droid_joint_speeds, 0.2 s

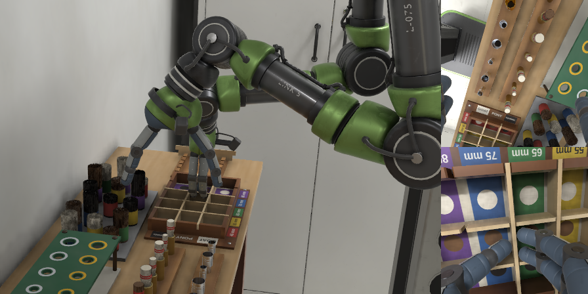R joints -13 -12 97 -32 -93 -76, 367 -198 39, 0 13 -99, 1 99 13, 6, tips 0 -12 144, 12 11 146, -12 11 147. L joints -20 -22 134 -22 -79 -147, 360 161 223, 0 0 -100, 96 26 0, 126, tips 0 75 145, 12 -74 147, -12 -74 147. Torso joints 820. Base. Camera 160 1187 675, 11 -93 -36, -99 -14 5

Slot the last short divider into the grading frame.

[0.49, -0.03, 0.13, -0.07, 0.17, -0.47, 0.93, 0.000, -0.005, 0.003, 0.000, 0.000, 0.000, 0.000, 0.000, 0.000, 0.00, 0.00, 0.00, 0.00, 0.00, 0.00, 0.00, 0.000, 0.000, 0.000, 0.000, 0.000, 0.000, 0.000, 0.000, 0.000, 0.000, 0.000, 0.000, 0.00]
